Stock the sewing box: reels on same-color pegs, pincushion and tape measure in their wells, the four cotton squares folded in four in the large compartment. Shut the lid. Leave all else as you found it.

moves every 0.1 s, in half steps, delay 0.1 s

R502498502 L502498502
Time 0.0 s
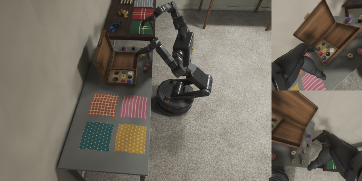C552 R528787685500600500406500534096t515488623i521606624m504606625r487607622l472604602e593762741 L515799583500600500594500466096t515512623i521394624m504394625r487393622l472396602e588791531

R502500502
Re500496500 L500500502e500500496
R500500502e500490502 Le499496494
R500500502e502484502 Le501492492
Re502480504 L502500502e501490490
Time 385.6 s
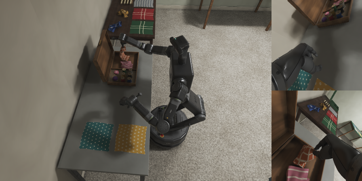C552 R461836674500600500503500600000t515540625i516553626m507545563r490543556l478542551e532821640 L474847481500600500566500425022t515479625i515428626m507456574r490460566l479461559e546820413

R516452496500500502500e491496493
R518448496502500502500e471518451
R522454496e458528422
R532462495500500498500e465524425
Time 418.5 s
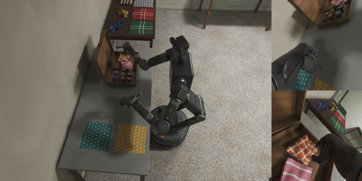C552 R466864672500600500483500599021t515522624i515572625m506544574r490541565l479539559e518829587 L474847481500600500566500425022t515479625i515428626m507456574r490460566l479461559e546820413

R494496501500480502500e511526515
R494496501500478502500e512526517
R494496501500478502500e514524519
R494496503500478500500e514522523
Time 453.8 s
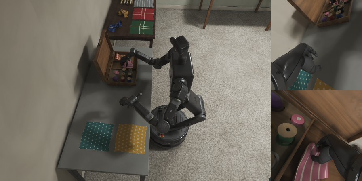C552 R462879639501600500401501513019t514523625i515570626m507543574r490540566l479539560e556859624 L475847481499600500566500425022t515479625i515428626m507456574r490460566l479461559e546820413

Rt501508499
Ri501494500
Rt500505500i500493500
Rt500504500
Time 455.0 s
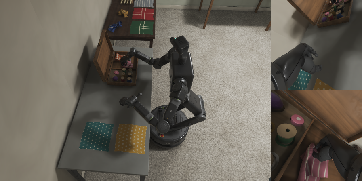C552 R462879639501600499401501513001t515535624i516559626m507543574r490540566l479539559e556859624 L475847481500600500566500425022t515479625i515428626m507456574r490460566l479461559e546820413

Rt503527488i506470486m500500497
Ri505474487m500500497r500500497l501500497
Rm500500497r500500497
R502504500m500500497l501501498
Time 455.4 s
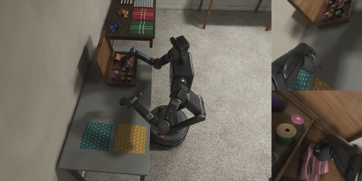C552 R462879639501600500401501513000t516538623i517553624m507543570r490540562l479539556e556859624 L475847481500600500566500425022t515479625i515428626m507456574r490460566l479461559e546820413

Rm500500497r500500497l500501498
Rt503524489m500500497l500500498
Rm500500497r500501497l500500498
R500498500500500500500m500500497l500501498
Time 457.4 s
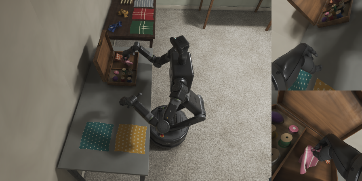C552 R468856641490599501401490512000t516538623i517553625m507545563r490543556l478542551e557857628 L475847481500600500566500425022t515479625i515428626m507456574r490460566l479461559e546820413

R512460503500500504500
R513462505
R512466503500500502500
R510472503500500502500
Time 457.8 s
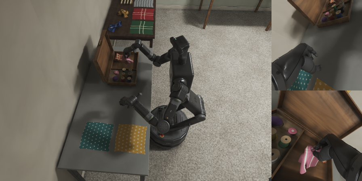C552 R470848641488599502402488512000t516538623i517553625m507545563r490543556l478542551e556855630 L475847481500600500566500425022t515479625i515428626m507456574r490460566l479461559e546820413

R508478501500500502500
R506486501500500502500
hold
hold
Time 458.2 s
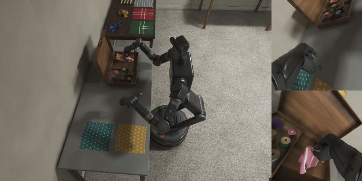C552 R471845641487599502402486512000t516538623i517553625m507545563r490543556l478542551e556855631 L475847481500600500566500425022t515479625i515428626m507456574r490460566l479461559e546820413

hold
R500498500
hold
hold
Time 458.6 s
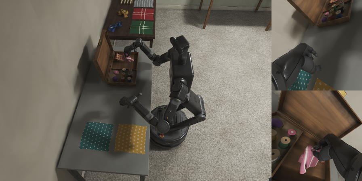C552 R471845641487599502402487512000t516538623i517553625m507545563r490543556l478542551e556855631 L475847481500600500566500425022t515479625i515428626m507456574r490460566l479461559e546820413

hold
hold
hold
R504492500500498500500
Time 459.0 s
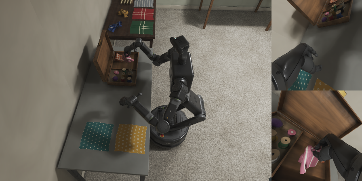C552 R471845641487599502402487512000t516538623i517553625m507545563r490543556l478542551e556855631 L475847481500600500566500425022t515479625i515428626m507456574r490460566l479461559e546820413

R506482497500496500500
R507468493500494498500
R509458489500492498500
R513446487500490496500
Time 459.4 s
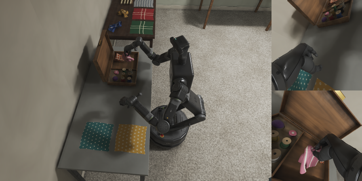C552 R472840640487599501401487508000t516538623i517553625m507545563r490543556l478542551e553852633 L475847481500600500566500425022t515479625i515428626m507456574r490460566l479461559e546820413

R514440483500488496500
R514440479500486496500e474462525
R513446471500484496500e486458540
R510460461500482496500e496462539
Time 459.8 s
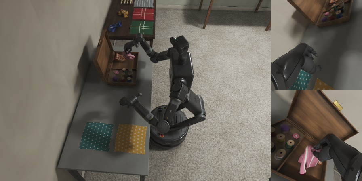C552 R475828634491600500400491497000t516538623i517553625m507545563r490543556l478542551e549845638 L474847481500600500566500425022t515479625i515428626m507456574r490460566l479461559e546820413

R508474453500482496500e499472528
R505488445500480498500e500480518
R503494443500480498500e500486516
R502498442500480500500e499486514
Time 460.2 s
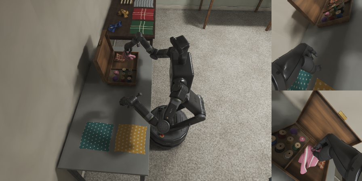C552 R476826625493600500401493485000t516538623i517553625m507545563r490543556l478542551e548840643 L475847481500600500566500425022t515479625i515428626m507456574r490460566l479461559e546820413

R502496442498482500500e497484512
R502496442498480498500e495482513
R503496443500480498500e493478511
R503498443500480500500e491480507
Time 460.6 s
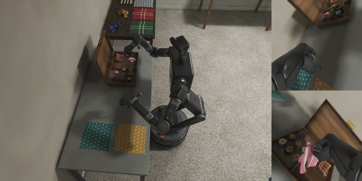C552 R476825613494600499404494471000t516538623i517553625m507545563r490543556l478542551e547836645 L475847481500600500566500425022t515479625i515428626m507456574r490460566l479461559e546820413

R503498443500480500500e485488495
R502498442500480498500
R502496442500480498500
R502496442498482498500
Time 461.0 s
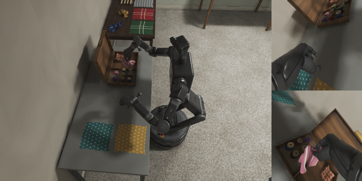C552 R476825601495600499409495458000t516538623i517553625m507545563r490543556l478542551e543834643 L474847481500600500566500425022t515479625i515428626m507456574r490460566l479461559e546820413

R503496443500482500500
R503496443500480500500e476490484
R502496442500480500500e479482494
R503498443500480498500e479484488
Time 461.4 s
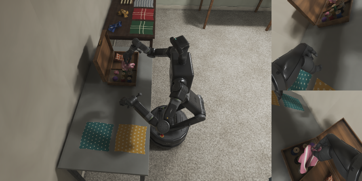C552 R476825587496600498417495445000t516538623i517553625m507545563r490543556l478542551e538833639 L474847481500600500566500425022t515479625i515428626m507456574r490460566l479461559e546820413

R503498443500480498500
R503498443500480498500
R501500444500480500500
R499500446500478500500
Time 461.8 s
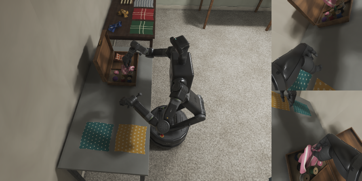C552 R476825577497600498424497435000t516538623i517553625m507545563r490543556l478542551e533831634 L474847481500600500566500425022t515479625i515428626m507456574r490460566l479461559e546820413

R497504448500478500500
R495504450500478500500
R493504452500478500500
R493506452500478500500
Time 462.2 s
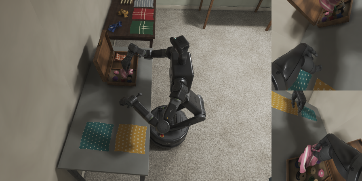C552 R474826566498600498436497424000t516538623i517553625m507545563r490543556l478542551e529831627 L474847481500600500566500425022t515479625i515428626m507456574r490460566l479461559e546820413

R493506450500476500500
R495506452500476500500
R493504452500478500500
R493506452500478500500
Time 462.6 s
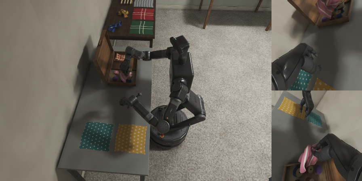C552 R472828554499600498451498413000t516538623i517553625m507545563r490543556l478542551e524830620 L474847481500600500566500425022t515479625i515428626m507456574r490460566l479461559e546820413

R493506450500478500500
R493506450500476500500
R493504452500476502500
R493506452500478502500e481482470
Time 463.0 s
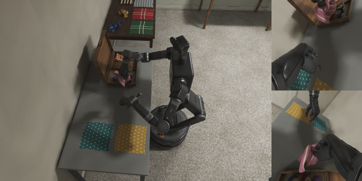C552 R470830544499600499466499406000t516538623i517553625m507545563r490543556l478542551e521828613 L474847481500600500566500425022t515479625i515428626m507456574r490460566l479461559e546820413

R495506452500478500500e480472476
R493506452500478500500e480466478
R494504454500478500500e482466476
R494506458500480500500e483474471
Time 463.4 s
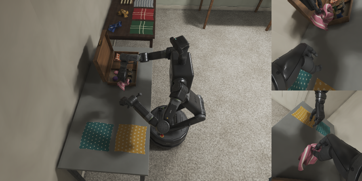C552 R468831534500600500482500402000t516538623i517553625m507545563r490543556l478542551e517821608 L474847481500600500566500425022t515479625i515428626m507456574r490460566l479461559e546820413

R497504466500484500500
R498502476500488500500
R501498486500492500500
R502498496
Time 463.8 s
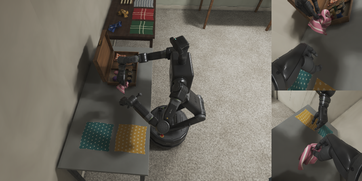C552 R468832529500600500489500401000t516538623i517553625m507545563r490543556l478542551e515819603 L474847481500600500566500425022t515479625i515428626m507456574r490460566l479461559e546820413

hold
hold
hold
hold
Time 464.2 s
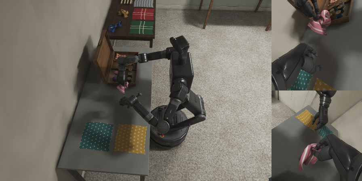C552 R468832529500600500489500401000t516538623i517553625m507545563r490543556l478542551e515819603 L474847481500600500566500425022t515479625i515428626m507456574r490460566l479461559e546820413

hold
R502498504
hold
hold
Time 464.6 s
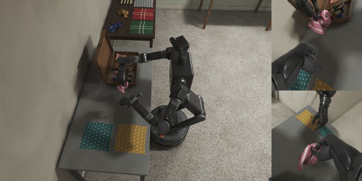C552 R468832529500600500489500401000t516538623i517553625m507545563r490543556l478542551e515819603 L474847481500600500566500425022t515479625i515428626m507456574r490460566l479461559e546820413

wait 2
B500503500
B500513500
B499526500
B499539499
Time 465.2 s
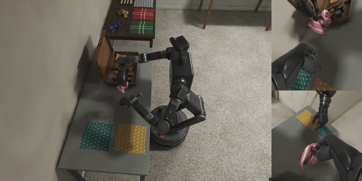C552 R467832527500600499489499401000t516538623i517553625m507545563r490543556l478542551e514819598 L474847479500600499566500425022t515479625i515428626m507456574r490460566l479461559e546820408

B499547499
B499548500
B499543500
B500533499
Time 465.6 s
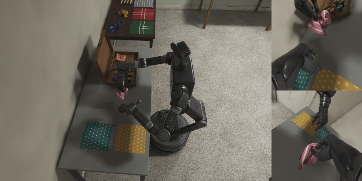C552 R466832506500600500489500401000t516538623i517553625m507545563r490543556l478542551e514819578 L473848457500600500566501425022t515479625i515428626m507456574r490460566l479461559e545820389

B500518499
hold
hold
hold
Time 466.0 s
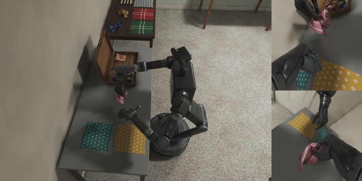C552 R466832501500600500489500401000t516538623i517553625m507545563r490543556l478542551e514819575 L473847453500600500566500424022t515479625i515428626m507456574r490460566l479461559e543820385

hold
hold
hold
hold
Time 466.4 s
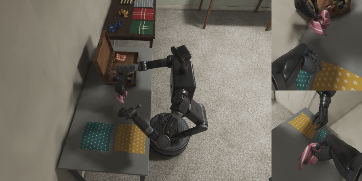C552 R466832500500600500489500401000t516538623i517553625m507545563r490543556l478542551e513819574 L473847452500600500566500424022t515479625i515428626m507456574r490460566l479461559e544820384

hold
hold
hold
hold
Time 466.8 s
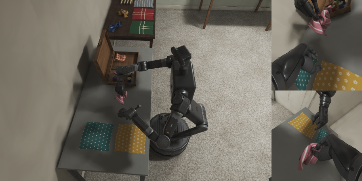C552 R466832501500600500489500401000t516538623i517553625m507545563r490543556l478542551e513819574 L473847452500600500566500424022t515479625i515428626m507456574r490460566l479461559e544820384

hold
hold
hold
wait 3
R500502500
